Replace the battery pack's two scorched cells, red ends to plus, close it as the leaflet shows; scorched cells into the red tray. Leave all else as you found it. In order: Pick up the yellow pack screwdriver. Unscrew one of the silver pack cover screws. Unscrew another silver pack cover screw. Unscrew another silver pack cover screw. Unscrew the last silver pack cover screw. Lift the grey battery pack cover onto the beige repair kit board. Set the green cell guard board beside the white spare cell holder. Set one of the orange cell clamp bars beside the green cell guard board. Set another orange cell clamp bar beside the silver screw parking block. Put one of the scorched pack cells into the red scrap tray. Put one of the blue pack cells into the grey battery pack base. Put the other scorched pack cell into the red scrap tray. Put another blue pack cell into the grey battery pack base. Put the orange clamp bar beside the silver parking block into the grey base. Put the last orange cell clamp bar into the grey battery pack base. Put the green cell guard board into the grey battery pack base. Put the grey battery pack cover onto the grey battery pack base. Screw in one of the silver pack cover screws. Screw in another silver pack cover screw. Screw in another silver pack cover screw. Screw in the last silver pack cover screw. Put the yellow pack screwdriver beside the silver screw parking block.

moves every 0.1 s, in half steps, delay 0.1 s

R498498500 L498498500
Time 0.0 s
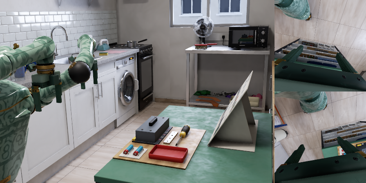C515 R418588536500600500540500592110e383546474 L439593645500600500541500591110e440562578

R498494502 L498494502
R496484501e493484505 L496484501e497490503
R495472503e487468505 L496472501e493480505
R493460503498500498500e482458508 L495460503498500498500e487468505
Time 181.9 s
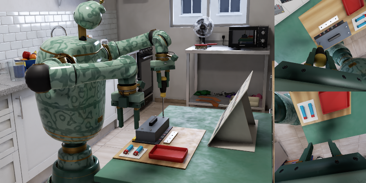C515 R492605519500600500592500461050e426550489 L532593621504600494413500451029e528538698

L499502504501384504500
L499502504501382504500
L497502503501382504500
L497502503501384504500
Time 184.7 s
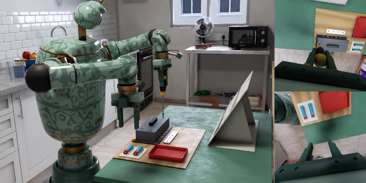C515 R492605519500600500592500461050e426550489 L533591621505600496439500421029e528537696

L494498499498616498500
L496498499498616498500
L496498501500616498500
L494498501500616498500
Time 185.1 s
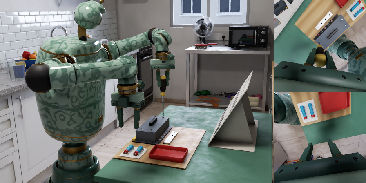C515 R492605519500600500592500461050e426550489 L532591621500600493400500497029e528535698

L494498501498616498500
L495498503498618498500
L497498503500618498500
L497498503500606498500
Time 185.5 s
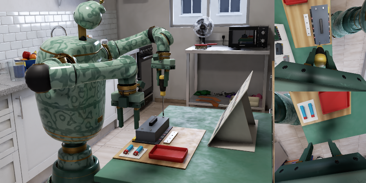C515 R492605519500600500592500461050e426550489 L531591621496600496435500576029e527533696

L498498502500562498500
hold
L500500502500502500500
hold
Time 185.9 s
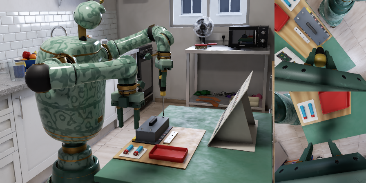C515 R492605519500600500592500461050e426550489 L531591621495600500479499598029e527531694

hold
hold
L498502500
L498508500
L498508500500478500500
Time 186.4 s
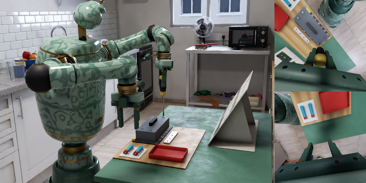C515 R492605519500600500592500461050e426550489 L531592621494600500480499598029e527532695

L500504498500432500500
L502500498500398502500
L504500501500386502500
L504500501502384502500
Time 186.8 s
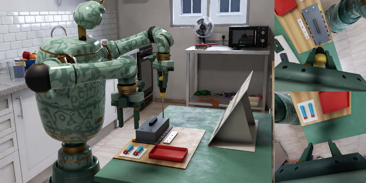C515 R492605519500600500592500461050e426550489 L531593621495600497439500579029e527534696

L504500501502384502500
L502500502502382502500
L502500502502382502500
L502500502503384503500
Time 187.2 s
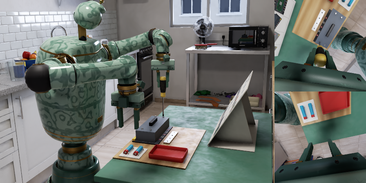C515 R492605519500600500592500461050e426550489 L532593621500600493400500502029e528537698

L501500504503384503500
L499500504501384504500
L499500506501384504500
L499502504501384504500
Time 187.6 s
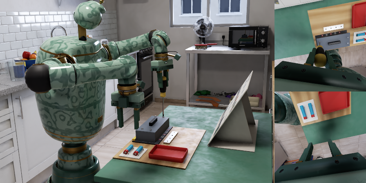C515 R492605519500600500592500461050e426550489 L532592621506600495435500424029e528538698

L497502503501382504500
L497502503501382504500
L497502503501384504500
L497502503499384504500
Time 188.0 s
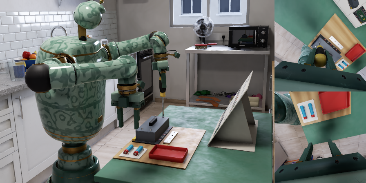C515 R492605519500600500592500461050e426550489 L532592622508600501519499402029e529540695

L497502503499384504500
L498502502499384504500
L496502501500384502500
L496502501500382502500
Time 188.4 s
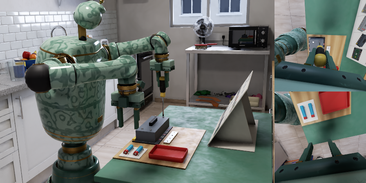C515 R492605519500600500592500461050e426550489 L532592623505600506588498452029e530544692

L496502501500382502500
L498500502500406502500
L500494502500452500500
L500490502500488500500
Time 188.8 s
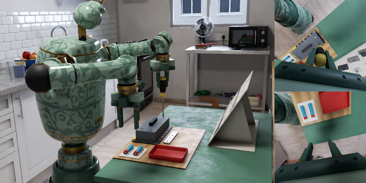C515 R492605519500600500592500461050e426550489 L531592623499600507595499532029e531549691

L502490502500534498500
L502494500498584498500
L502498498498610500500
L504498499500616498500
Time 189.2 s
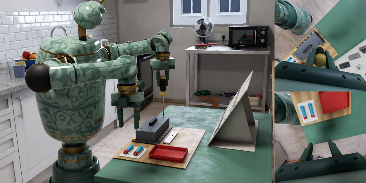C515 R492605519500600500592500461050e426550489 L531591623501600506600498508029e531547692

L504498499500616498500
L502498498498616498500
L500498498498616498500
L501498496500616498500
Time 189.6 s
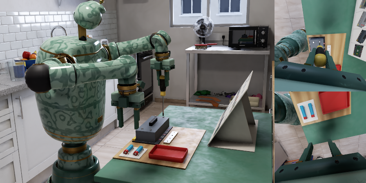C515 R492605519500600500592500461050e426550489 L532591622506600504569499428029e530541693

L501496496500616498500
L499496496498616498500
L499498496498616498500
L499500496498616498500
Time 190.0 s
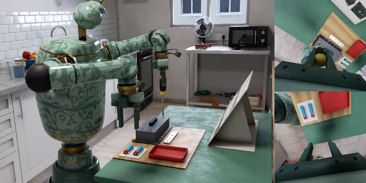C515 R492605519500600500592500461050e426550489 L533591622507600499488500401029e529538696

L497498497500616498500
L495498497500616498500
L495498497500616500500
L494498499498616500500
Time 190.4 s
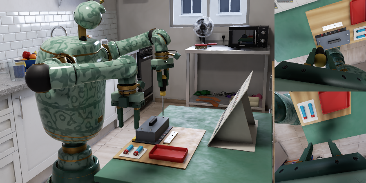C515 R492605519500600500592500461050e426550489 L532591621504600495415501447029e528536697

L496498501498616498500
L496498501498616498500
L494498501500618498500
L494498501500616498500
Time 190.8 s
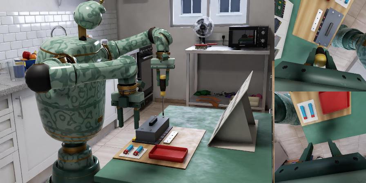C515 R492605519500600500592500461050e426550489 L531591621498600494405500532029e527535697

L495498503498616498500
L497500505498616498500
L499498504500582498500
L498498502502534498500
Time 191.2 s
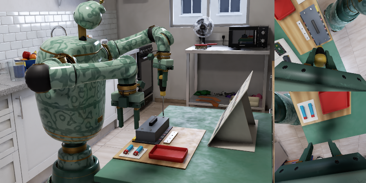C515 R492605519500600500592500461050e426550489 L531591621494600498465500594029e527532695

hold
hold
hold
L500498500498500500500
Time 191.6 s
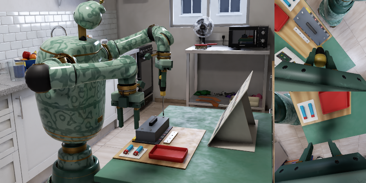C515 R492605519500600500592500461050e426550489 L530591622495600500480499598029e527531694

L500500500
L498504502
L498508500
L498508498500474502500
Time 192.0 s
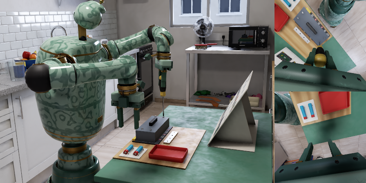C515 R492605519500600500592500461050e426550489 L530592622495600499480500598029e527532695

L500502498500426502500
L502502498500394502500
L504502499500386502500
L504502501500384502500
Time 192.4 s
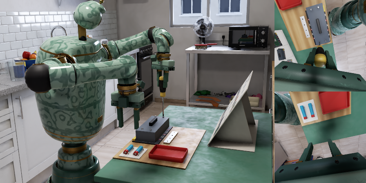C515 R492605519500600500592500461050e426550489 L531592621496600496429500570029e527534696

L504502501502382502500
L504500501502384502500
L502500502502384502500
L498498500500528500500
